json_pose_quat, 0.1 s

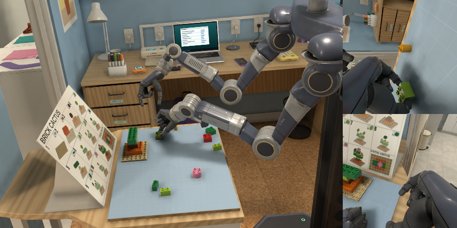R 619 -199 958, 0 48 -87, 100 1 0, 35, tips 15 12 124, 15 81 125, 7 43 74, -10 40 66, -21 39 59. L 587 -102 861, 64 2 -77, -2 100 1, 17, tips 15 -23 125, 15 -67 126, 6 -43 74, -10 -40 66, -22 -39 60. Base. Camera 518 1197 1606, 1 -89 -45, -100 3 -8
{"right": {"position": [0.619, -0.199, 0.958], "rotation": [0.178, -0.683, -0.687, -0.176], "gripper": 0.035, "thumb": [0.015, 0.012, 0.124], "index": [0.015, 0.081, 0.125], "middle": [0.007, 0.043, 0.074], "ring": [-0.010, 0.040, 0.066], "little": [-0.021, 0.039, 0.059]}, "left": {"position": [0.587, -0.102, 0.861], "rotation": [0.342, -0.010, 0.940, 0.006], "gripper": 0.017, "thumb": [0.015, -0.023, 0.125], "index": [0.015, -0.067, 0.126], "middle": [0.006, -0.043, 0.074], "ring": [-0.010, -0.040, 0.066], "little": [-0.022, -0.039, 0.060]}, "base": [0.000, 0.000, 0.000]}

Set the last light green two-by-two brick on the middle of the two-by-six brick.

{"right": {"rotation": [0.177, -0.683, -0.687, -0.176]}, "left": {"gripper": 0.001, "thumb": [0.015, -0.030, 0.123], "index": [0.016, -0.060, 0.124], "middle": [0.006, -0.043, 0.073], "ring": [-0.010, -0.040, 0.064], "little": [-0.021, -0.039, 0.059]}}
